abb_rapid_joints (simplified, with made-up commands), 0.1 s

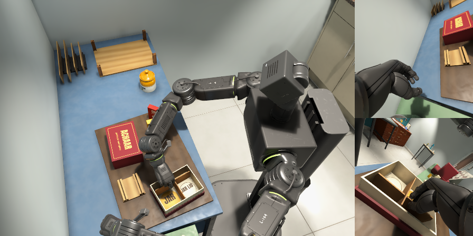R joints 77 13 -88 79 115 -65 -64, 445 91 69, -7 7 -100, -50 86 10, 0, tips 13 33 105, 20 45 106, 5 45 105, -8 35 48, -18 35 43. L joints 106 55 -108 77 112 -51 -12, 621 299 187, -4 -8 -100, -87 50 0, 17, tips 13 -24 105, 20 -54 105, 5 -54 105, -8 -33 55, -18 -33 50. Torso joints 710. Base. Camera 430 589 1163, -2 -61 -79, -100 3 0
T_ROB_R: MoveAbsJ [76.6,13.3,-87.7,78.8,115.4,-65.2,-64.1], v10, fine, tool0;
T_ROB_R: g_MoveTo 0.0;
T_ROB_R: Set_thumb [12.6,33.1,104.6];
T_ROB_R: Set_index [19.8,44.6,105.7];
T_ROB_R: Set_middle [5.3,44.6,105.3];
T_ROB_R: Set_ring [-8.2,35.0,48.4];
T_ROB_R: Set_little [-18.2,34.6,43.4];
T_ROB_L: MoveAbsJ [105.7,54.8,-108.3,77.1,112.3,-51.0,-12.2], v10, fine, tool0;
T_ROB_L: g_MoveTo 17.5;
T_ROB_L: Set_thumb [12.9,-24.2,105.0];
T_ROB_L: Set_index [19.9,-54.4,105.2];
T_ROB_L: Set_middle [5.1,-54.3,105.0];
T_ROB_L: Set_ring [-8.2,-33.4,55.4];
T_ROB_L: Set_little [-17.7,-33.1,49.8];
Set_torso [709.6];
Set_base [0.0,0.0,0.0];

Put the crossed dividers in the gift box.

T_ROB_R: MoveAbsJ [76.6,13.3,-87.7,78.8,115.4,-65.1,-64.2], v10, fine, tool0;
T_ROB_R: Set_thumb [12.4,37.2,103.5];
T_ROB_R: Set_index [19.3,42.2,105.0];
T_ROB_R: Set_middle [5.3,42.3,104.7];
T_ROB_R: Set_ring [-9.1,35.8,48.4];
T_ROB_R: Set_little [-18.0,34.6,43.2];
T_ROB_L: MoveAbsJ [105.7,54.8,-108.3,76.9,112.3,-51.0,-12.3], v10, fine, tool0;
T_ROB_L: g_MoveTo 18.0;
T_ROB_L: Set_thumb [12.9,-24.0,105.0];
T_ROB_L: Set_index [19.9,-54.5,105.4];
T_ROB_L: Set_ring [-8.2,-33.3,55.3];
T_ROB_L: Set_little [-17.5,-33.1,50.0];
